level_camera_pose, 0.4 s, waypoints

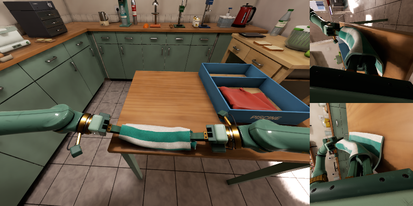R 111 354 171, -89 42 19, 45 88 18, 9. L -98 350 189, 91 41 0, -39 87 32, 17. Base. Head 3 46. Camera 396, 0 72 70, 100 0 0
R528588293411542519545588518009 L475587297591541500461587532017 B500500500 E500500

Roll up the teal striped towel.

R528589293411542519545588517006 L468585298591541501462585538017
